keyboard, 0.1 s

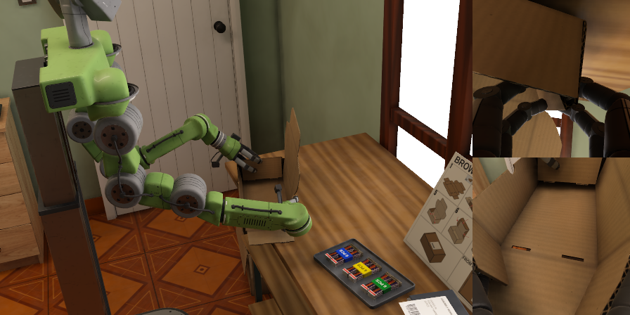R 25 1032 1597, -25 41 88, 96 0 28, 126, tips 18 -89 137, 18 87 138, -18 81 142, -18 -82 141. L -13 983 1820, 74 67 7, -20 12 97, 24, tips 18 22 145, 18 -18 144, -18 -12 142, -18 13 143. Base. Camera 1842, -4 46 89, 100 8 0

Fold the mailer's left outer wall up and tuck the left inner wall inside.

L> a3 f1 s2 q1 x15 thumb 0 -1 0 middle 0 2 -1
